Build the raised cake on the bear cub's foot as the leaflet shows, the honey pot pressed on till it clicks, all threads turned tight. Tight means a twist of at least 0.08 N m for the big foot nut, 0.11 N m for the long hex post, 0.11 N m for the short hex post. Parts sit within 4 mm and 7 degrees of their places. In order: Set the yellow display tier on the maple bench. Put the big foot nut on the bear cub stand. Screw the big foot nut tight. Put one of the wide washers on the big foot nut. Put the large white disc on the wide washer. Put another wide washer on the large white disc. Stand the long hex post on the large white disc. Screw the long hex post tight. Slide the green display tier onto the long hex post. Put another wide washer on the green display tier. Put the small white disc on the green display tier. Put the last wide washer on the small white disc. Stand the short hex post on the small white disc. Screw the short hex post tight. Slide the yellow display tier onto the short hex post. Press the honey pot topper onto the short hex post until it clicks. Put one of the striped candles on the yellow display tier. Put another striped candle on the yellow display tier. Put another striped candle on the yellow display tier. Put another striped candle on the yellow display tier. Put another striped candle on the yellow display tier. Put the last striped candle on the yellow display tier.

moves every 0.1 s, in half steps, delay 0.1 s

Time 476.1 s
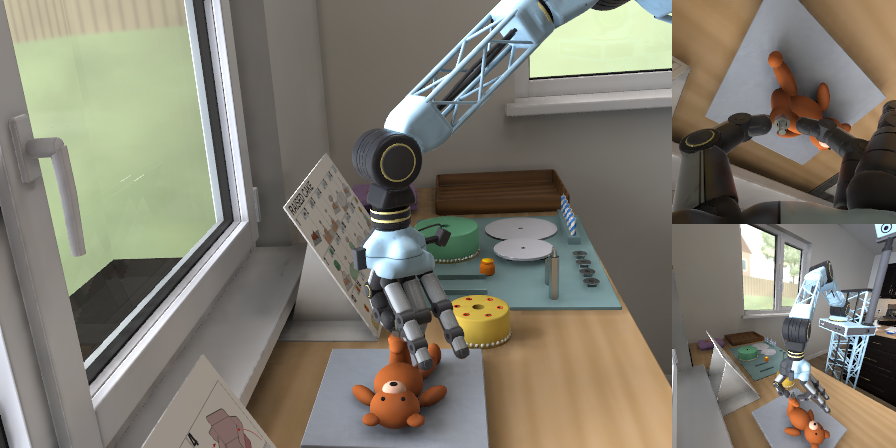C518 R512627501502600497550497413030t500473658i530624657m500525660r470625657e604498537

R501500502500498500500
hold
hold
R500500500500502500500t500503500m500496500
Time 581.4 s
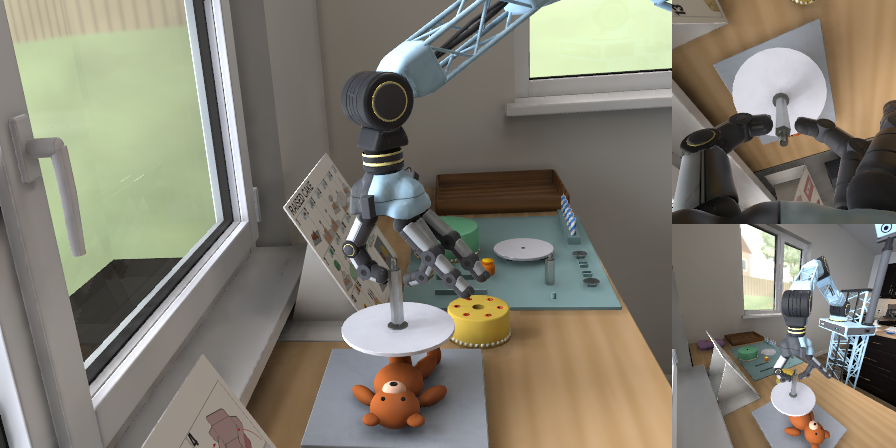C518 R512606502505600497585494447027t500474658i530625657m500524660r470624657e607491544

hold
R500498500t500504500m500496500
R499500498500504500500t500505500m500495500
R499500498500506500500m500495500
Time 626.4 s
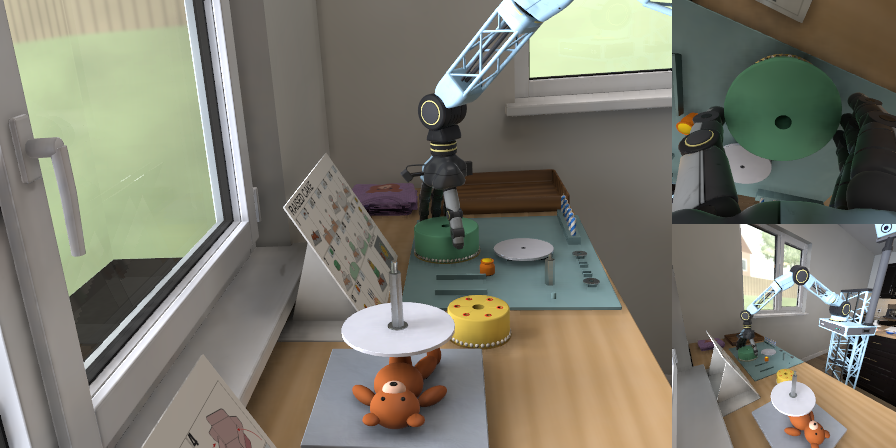C518 R552636647500600501486499599151t500412676i530588678m500586678r470584678e615493583

Rt500497500i500490500m500490500r500490500
Ri500490500m500501501r500496500
Ri500496500r500501500
Rt500503501i500501500m500497501r500501500
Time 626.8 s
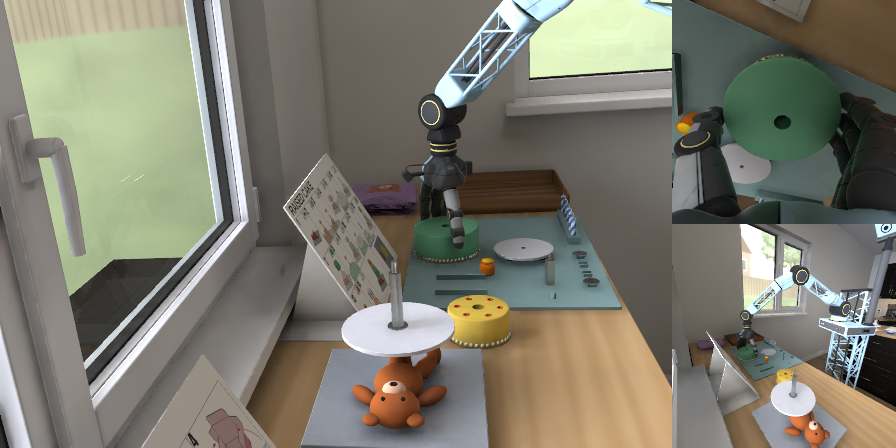C518 R552635647500600500486500599153t500408675i530578678m500585678r470578678e615493583

Rt500509503i500500501m500492501r500496501
Rt500514504i500495501m500490501r500493501
Rt500517505i500492502m500489502r500490502
hold
Rt500515504m500488502
Ri500493501
Rm500488503r500490502
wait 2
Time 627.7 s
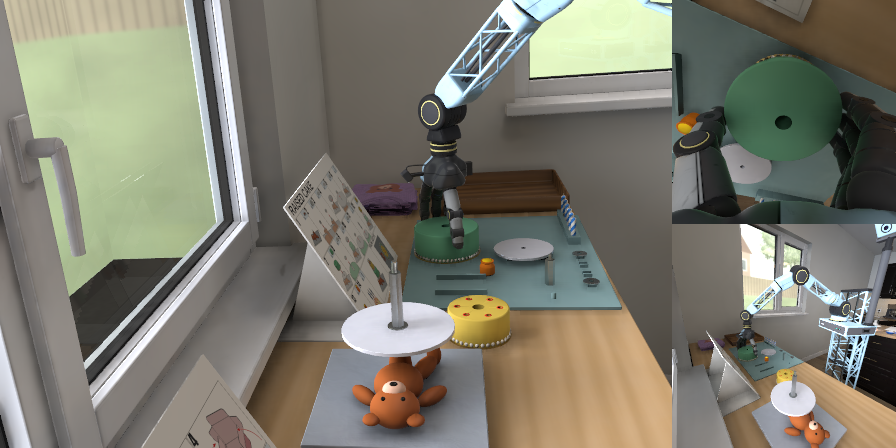C518 R552636647500600500486500599148t500412676i530578678m500583678r470577678e615493583

R500486500
R499472496
R493452477
R488440451
R479440423500502500500e503454437
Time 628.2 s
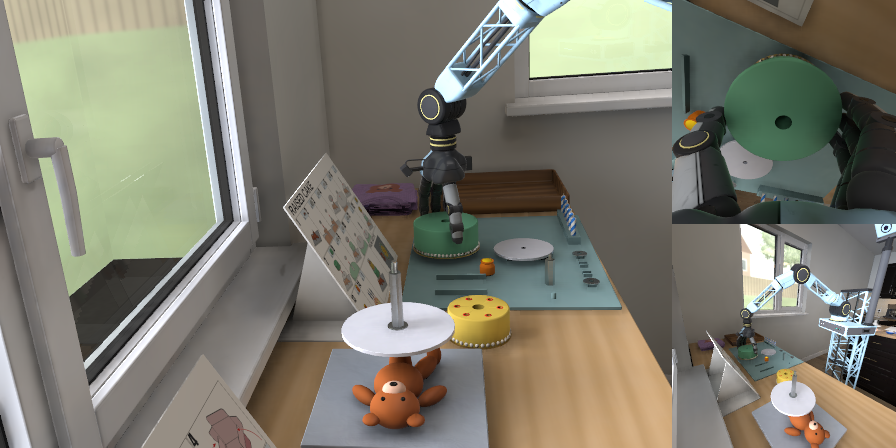C518 R551629644500600501486499599148t500412676i530578678m500583678r470577678e617487579

R475448407e500460429
R472454399e502462428
R471454402e504466432
R473454401500502500500
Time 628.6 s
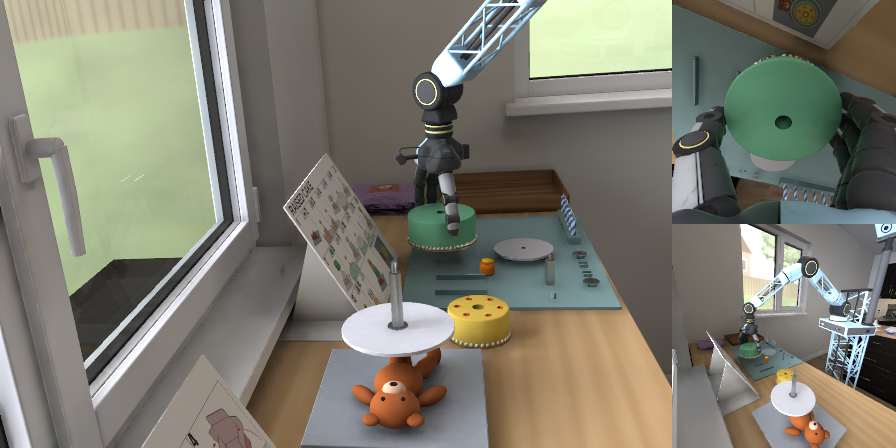C518 R546619625500600501487499599148t500412676i530578678m500583678r470577678e617479564

R470454400
R472456399
R472454399497502499500t500514504m500487503
R472454401
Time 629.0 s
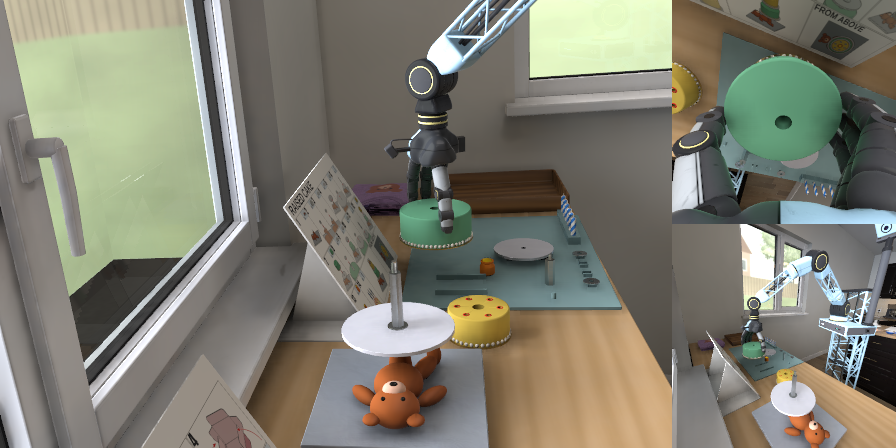C518 R540610605500600501488499599148t500412676i530578678m500583678r470577678e619473551

R471454402
R472454401500500500500
R472454399500502500500
R472454399
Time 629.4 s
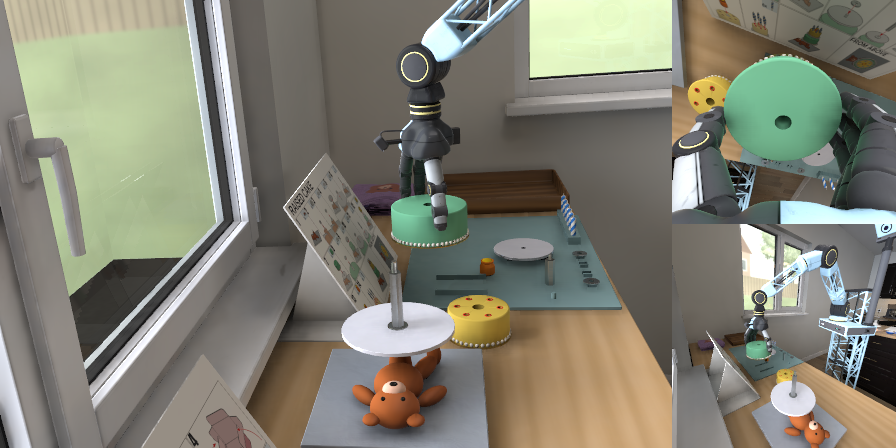C518 R534601584500600501489499599148t500412676i530577678m500583678r470577678e622468539

R472454401
R471456402
R472454401500502500500
R472454399e508498448
